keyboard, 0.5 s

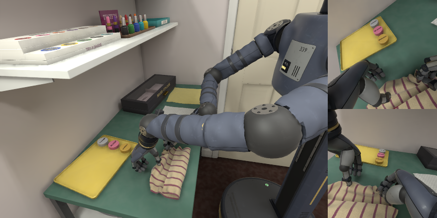R -4 517 561, -31 88 -36, -84 -8 53, 0, tips 13 50 122, 21 59 125, 5 59 124, -12 55 122, -28 57 110. L -77 518 482, 35 94 2, 89 -32 -31, 43, tips 15 -18 124, 21 -76 125, 4 -76 125, -13 -77 121, -28 -79 109. Base. Camera 1021, -3 50 87, 100 6 0

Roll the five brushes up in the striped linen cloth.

L> d17 f15 s4 k5 e1 l4
